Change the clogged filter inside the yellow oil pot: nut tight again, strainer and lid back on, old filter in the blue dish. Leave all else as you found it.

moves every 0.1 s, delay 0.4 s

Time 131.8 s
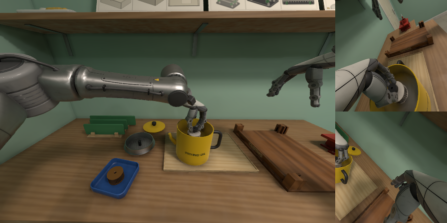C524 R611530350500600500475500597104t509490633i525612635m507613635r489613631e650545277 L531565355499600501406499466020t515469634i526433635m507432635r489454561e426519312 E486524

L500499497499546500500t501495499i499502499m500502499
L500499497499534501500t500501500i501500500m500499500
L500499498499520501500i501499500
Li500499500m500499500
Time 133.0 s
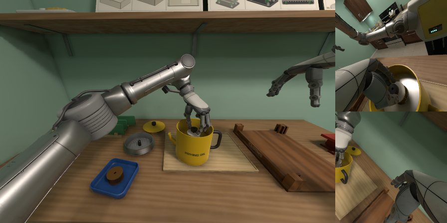C524 R611531350500600500475500597104t509490633i525612635m507613635r489613631e649545277 L531566354500600500424500565031t514474634i526427635m507427635r489455562e451534319 E486524

L500499498501446498500
L500498498501447498500
L499498499501448499500r500500501
L498499499501448499500
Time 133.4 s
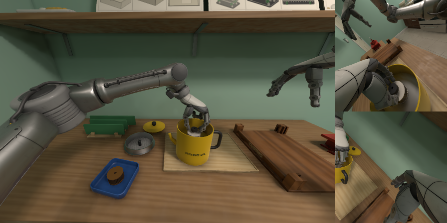C524 R611530350500600500475500597104t509490633i525612635m507613635r489613631e650545277 L531565355498600500401498489034t514474634i525424636m507425635r489456570e429522314 E486524

L499499499502447499500e533464481
L499499499502446500500
L499498499502459500500
L500498499501481500500e515504504
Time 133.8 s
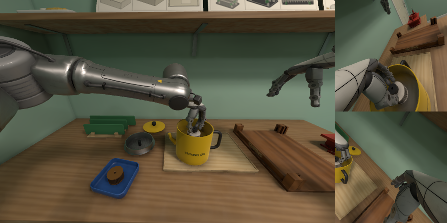C524 R611530350500600500475500597104t509490633i525612635m507613635r489613631e650545277 L531565355499600499437499422034t515474634i525424636m507425635r489456571e431502305 E486524

Le499518513
L497500500500487500500t500497500i500504500m500504500e509513509
L498500499500466500500t501496500i500505500m500505500
L501498497501457501500t501496500i500506500m500505500
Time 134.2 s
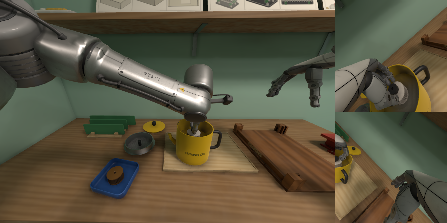C524 R610531350500600500475500597104t509490633i525612635m507613635r489613631e649545277 L530565355500600500489500401034t515474634i525424636m507425635r489456572e442495301 E486524

L502498496501463501500t500501500i500506500m500505500
L500498498501475501500i500506500m500505500
L497499499500488501500t500499500i500501500m500501500
Lt501492499i499503499m500503498r500500499
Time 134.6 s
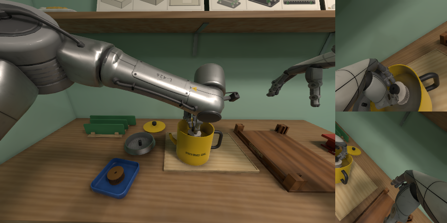C524 R611530350500600500475500597104t509490633i525612635m507613635r489613631e650545277 L530565355501600500528500404027t515472634i525429636m507430635r489456572e453497302 E486524

L499499498t501487497i499505498m499505497r500500497
L500499498501507500500t501485496i499507497m499506497
L500499499500518500500t501486496r500500497e485499503
L499498500500531500500t501487497i499509497m500506498r500500497
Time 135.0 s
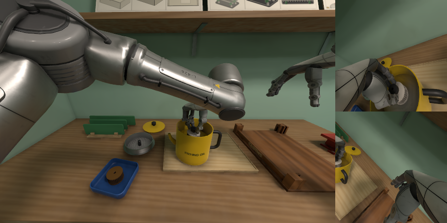C524 R610530350500600500475500597104t509490633i525612635m507613635r489613631e649545277 L530565355500600500549500413023t515472634i526433636m507432635r489456571e460496300 E486524

L500498500500544500500t500487497r500500497
L500499499500552499500t500488497i499508498m500504499r500500497e449518513
L500499498500555499500t500486496m500505498r500499497
L501498498500555499500t500486496r500499497
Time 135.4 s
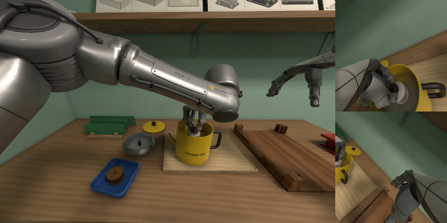C524 R610531350500600500475500597104t509490633i525612635m507613635r489613631e649545277 L530565355499600500525500403021t515470634i526433635m506434634r489456567e452497302 E486524

L501499498499555499500t500487496r500499497
L500499498499554499500t500487496
L500499497500553499500t500486497r500499498
L500499497500553499500t500487497
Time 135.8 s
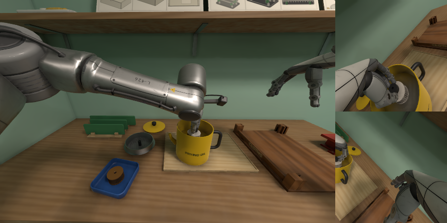C524 R611530350500600500475500597104t509490633i525612635m507613635r489613631e650545277 L531565355499600501449500414021t515470634i526433635m506434635r489455563e432505307 E486524

L500499497500554500500t500486497r499499499
L500499497500555500500t500486496
L499499497499555501500t500486496e551522510
L499499496499550501500t500492498i499504499m500503499e557507504
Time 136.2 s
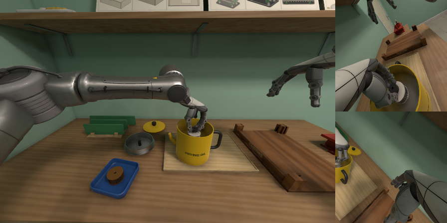C524 R611530350500600500475500597104t509490633i525612635m507613635r489613631e650545277 L531565355499600501403500477021t515470634i526433635m506434635r489454560e427522314 E486524

L499499496500539501500t500499500i500501500m500501500e552500500
L498499497500526501500t500501500i500499500m500499500
hold
L498499498501503502500i500498500m500498500
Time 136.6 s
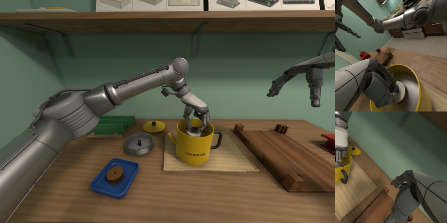C524 R611531349500600500475500597104t509490633i525612635m507613635r489613631e649545277 L531565354501600500415501553021t515470634i526433635m506434634r488454560e444533318 E486524

Lt500500499i500498500
L499500499500495501500t499503500i500495500m500495500
L499499499500484501500t499504500i500494500m500494500r501502505
L499499499501470500500m500495500r501503507
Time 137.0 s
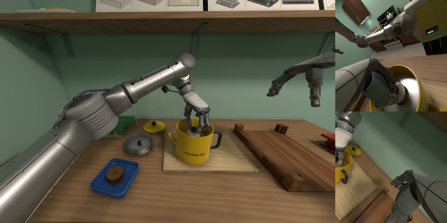C524 R610530350500600500475500597104t509490633i525612635m507613635r489613631e649545277 L531565354501600500430501571024t515473634i526432635m506433635r488454560e452533318 E486524

L498499499501457500500t500499500r501503507e452489497
L498498499500448499500m500499500r500501506
L499498499500445499500e459465485
L500499499501446499500t500499500
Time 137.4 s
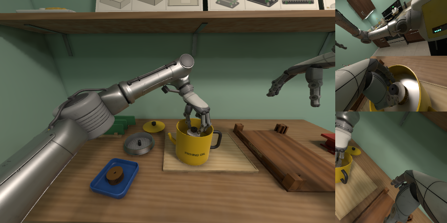C524 R610530350500600500475500597104t509490633i525612635m507613635r489613631e649545277 L531565354499600501415499553034t514476634i526426635m506426635r489456565e444533319 E486524

L500499498502448498500r500500501e490443473
L499499498502449498500e506440469
L498498499501449499500
L498498499501448499500
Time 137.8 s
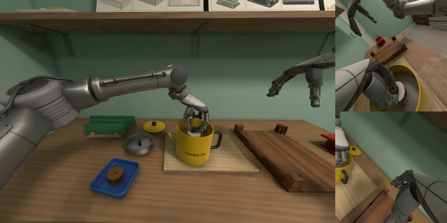C524 R611531350500600500475500597104t509490633i525612635m507613635r489613631e650545277 L531565355498600500403498477033t514474634i526425635m506425635r489457570e428518313 E486524

L498499499501447499500e542467479
L498499499502451500500
L499498499502470501500e527495496
Le505511509
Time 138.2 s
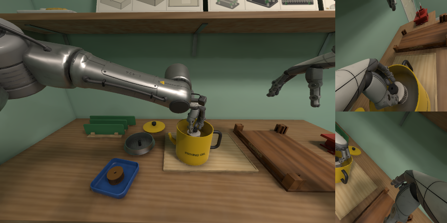C524 R611530350500600500475500597104t509490633i525612635m507613635r489613631e650545277 L531565355500600499446499416033t515474634i526425635m506425635r489457571e435496301 E486524

L497499500501494500500t500499500i500502500m500501500e498518515
L498499500500477500500t501495500i500505500m500504500e518510508
L499499499500459500500i500505500
L502499497501459501500t500501500i500505500m500504500
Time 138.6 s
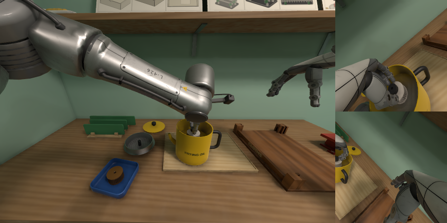C524 R610530350500600500475500597104t509490633i525612635m507613635r489613631e649545277 L530565355500600500489500401033t515474634i526425635m506425635r489457571e444492299 E486524

L501499497501469501500t500501500i500505500m500504501
L498499499500483501500i500505500m500504501
L497499499500494501500t500497499i499502499m500500499
Lt501492498i499503498m500501498r500499499
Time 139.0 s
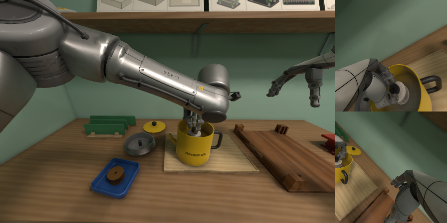C524 R611531350500600500475500597104t509490633i525612635m507613635r489613631e649545277 L530565355501600500535500406026t515472634i526431636m506430635r489457571e456494299 E486524

Lt501487497i499504498m500503498r500500497
L500499498500502500500t501490498m500502499r500500497
L499499499500511500500t500492499i499506499m500502500r500500497
L499499500500523500500t500492498m500502499r500500497
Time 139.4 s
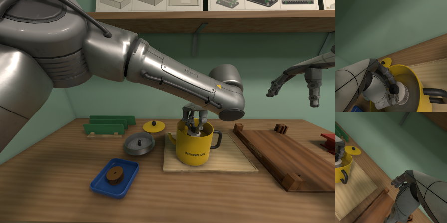C524 R610530350500600500475500597104t509490633i525612635m507613635r489613631e649545277 L530565355500600500548500413023t515472634i526433635m506432634r489457571e461494298 E486524

L500499500500538500500t500492498i499507498m500503499r500500497e463505509
L500499499500549499500t500489498i499507498m500503499r500499497
L500499498500554499500t500488497i499507498m500503499r500499497e447520514
L500499498500555499500t500486497i499508498m500504499r500499497
